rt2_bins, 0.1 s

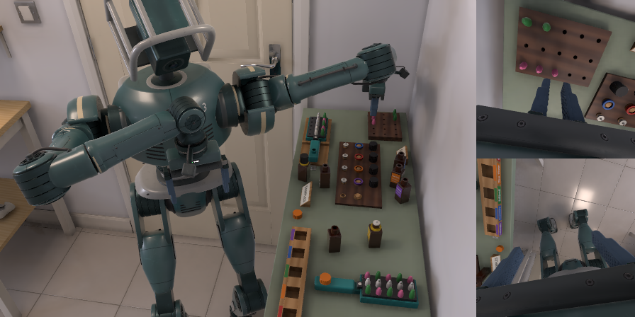R 288 20 242, 0 0 -100, 0 -100 0, 110. L -129 668 74, -1 0 -100, 91 -42 -1, 19. Base. Camera 1098 -28 952, -78 14 -61, 23 97 -7

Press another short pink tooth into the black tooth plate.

0 128 128 128 128 128 128 0 128 129 127 128 128 128 211 128 128 128
